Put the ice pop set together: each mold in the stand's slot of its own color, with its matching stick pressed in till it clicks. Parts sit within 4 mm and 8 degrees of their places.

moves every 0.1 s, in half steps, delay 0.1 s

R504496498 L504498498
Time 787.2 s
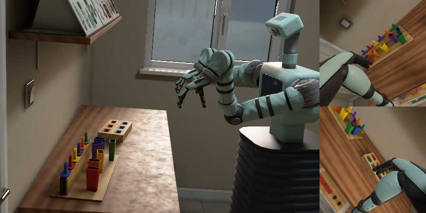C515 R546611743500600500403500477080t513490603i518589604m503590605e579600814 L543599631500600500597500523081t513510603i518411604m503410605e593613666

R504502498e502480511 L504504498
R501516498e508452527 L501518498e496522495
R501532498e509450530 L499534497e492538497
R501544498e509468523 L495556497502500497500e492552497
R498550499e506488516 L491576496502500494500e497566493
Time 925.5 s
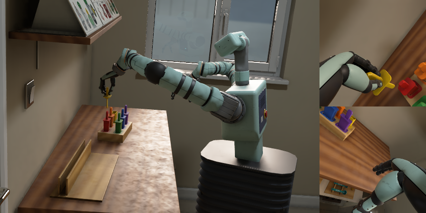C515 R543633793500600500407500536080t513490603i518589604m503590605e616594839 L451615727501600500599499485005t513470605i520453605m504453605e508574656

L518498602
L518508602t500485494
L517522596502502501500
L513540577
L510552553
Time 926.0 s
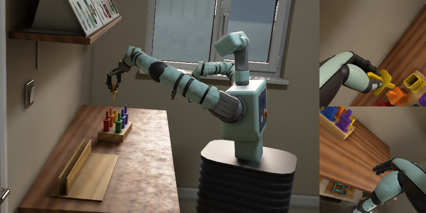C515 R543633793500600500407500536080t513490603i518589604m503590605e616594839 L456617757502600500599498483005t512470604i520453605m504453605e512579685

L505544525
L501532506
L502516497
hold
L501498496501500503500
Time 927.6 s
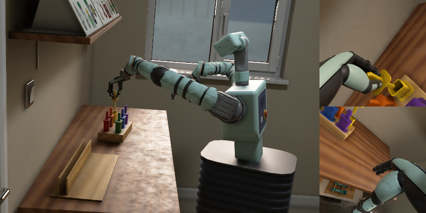C515 R543633793500600500407500536080t513490603i518589604m503590605e616594839 L456628764500600501599500483005t512470604i520453605m504453605e513584692

L504514498499504502500
L504524498498506503500
L502532497498506503500
L502538497498506503500
L502538497499504504500
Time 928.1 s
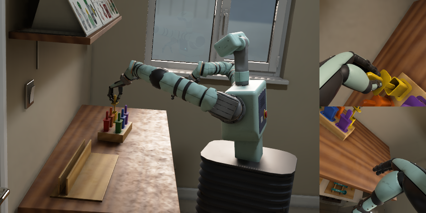C515 R543633793500600500407500536080t513490603i518589604m503590605e616594839 L457635764498600498598502478005t512470604i520453605m504453605e512587691

L502532497501502503500
L503528495
L503530495
L499534497
L500526500
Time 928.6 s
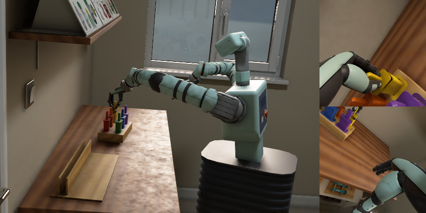C515 R544633793500600500407500536080t513490603i518589604m503590605e616595839 L457643764496600498597504477004t512470604i520453605m504453605e511591690

L501520498
L502514497t500486495i498508497m501508496
L503508495
L503508495
Lm499506497
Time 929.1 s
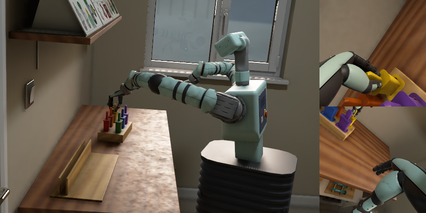C515 R544633793500600500407500536080t513490603i518589604m503590605e616595839 L457646764496600498597504477004t512470604i519453605m506453605e511593691

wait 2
L502504497t500493498i499504499m500503499
L502500497t501500500i500501500m501500500
L502498497t500501500i500499500m500499500
L502494497t500502500i500499500m500499500
L502482497t500502500i500498500m500498500
L502468497t500499500i500500499m500501500
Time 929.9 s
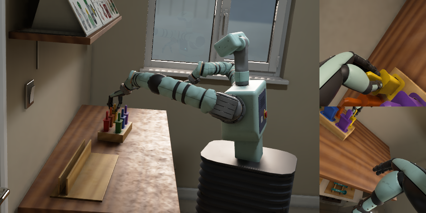C515 R543633793500600500407500536080t513490603i518589604m503590605e616595839 L457646764496600498597503477009t512472604i519451606m506451605e511592690

L502450497t500504500i500494500m500494500
L505436496t500510500i500488500m500489500
L514420497t500516500i500484500m500483500e512460503
L527414496t500518500i500482500m499482500
L550424498t500516500i500484500m499484500
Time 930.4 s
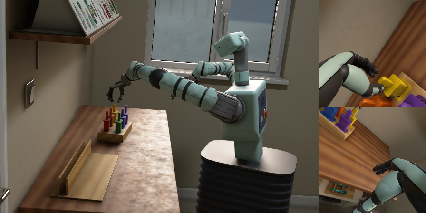C515 R543633793500600500407500536080t513490603i518589604m503590605e616594839 L459629764496600498597503477034t512484605i519437606m506437605e513582689

L570442497
L584460497
L590474499498500499500
L583482499
L572488498e517470500
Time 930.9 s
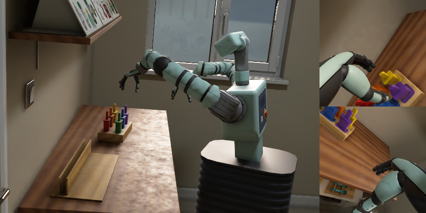C515 R543633793500600500407500536080t513490603i518589604m503590605e616594839 L477618765495600498597504477060t512497605i519424606m506425605e515571686

L553492497
L533494498
L517494497
hold
hold
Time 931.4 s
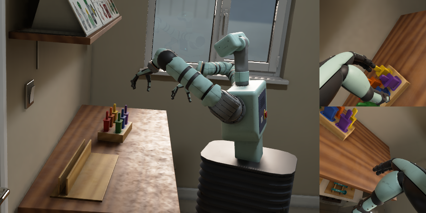C515 R543633793500600500407500536080t513490603i518589604m503590605e616595839 L489616765496600498597504477061t512497604i519424606m506425605e518566685

hold
hold
L501498498
L502498501
hold
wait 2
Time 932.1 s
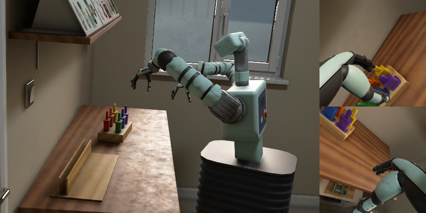C515 R543633793500600500407500536080t513490603i518589604m503590605e616595839 L489616766496600498597503477061t512497604i519424606m506425605e519566686

hold
hold
hold
hold
hold
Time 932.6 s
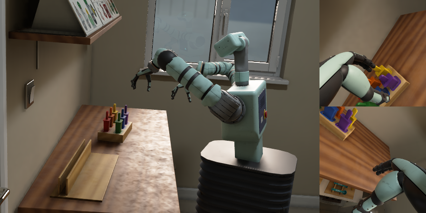C515 R543633793500600500407500536080t513490603i518589604m503590605e616595839 L489616766496600498597503477061t512497604i519424606m506425605e519566686

hold
hold
hold
hold
hold
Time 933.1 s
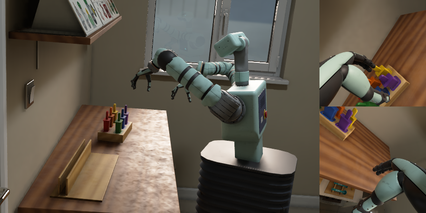C515 R543633793500600500407500536080t513490603i518589604m503590605e616595839 L489616766496600498597503477061t512497604i519424606m506425605e519566686

done
